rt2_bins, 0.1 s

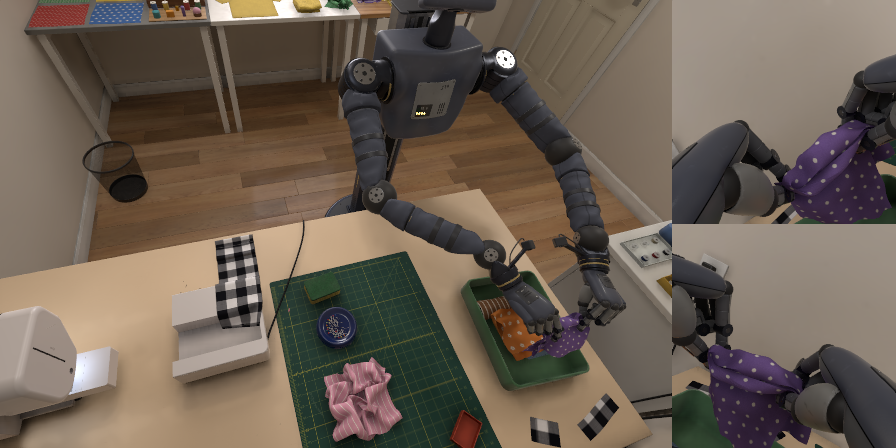R 787 36 922, 55 31 -78, 80 8 60, 0, tips 17 58 120, 15 72 125, 6 45 63, -10 43 56, -22 42 51. L 804 132 930, 50 -40 -77, -78 16 -60, 0, tips 9 -39 125, 19 -49 125, 6 -45 62, -10 -43 56, -22 -42 51. Base. Camera 874 -573 1677, -54 23 -81, 28 96 8

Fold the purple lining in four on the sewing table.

0 128 128 123 128 128 128 255 128 128 128 128 128 128 128 128 128 128 128 128 128 128 128 128 128 123 128 128 128 255 128 128 128 128 128 128 128 128 128 128 128 128 128 128 128 128 128 128
